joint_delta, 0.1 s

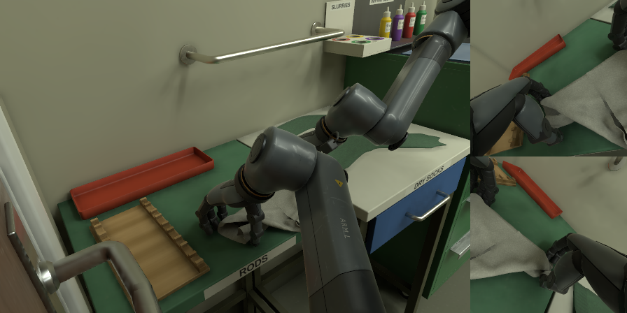R joints 68 48 -101 120 19 -69 106, 491 -27 16, 2 -1 -100, 100 8 2, 33, tips 18 27 122, 26 74 124, 6 78 124, -16 81 121. L joints 1 37 -36 124 -1 -77 55, 480 175 16, 1 0 -100, -99 -11 -1, 67, tips 17 -4 123, 27 -87 125, 6 -88 124, -16 -87 121. Torso joints 625. Camera 125 480 425, 66 -58 -48, -69 -72 -7

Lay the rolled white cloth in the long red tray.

R499498499497497501501529t499477501i500509500m500505500r500503500 L499500498497497504501481t501482500i499508500m500504500r500505500
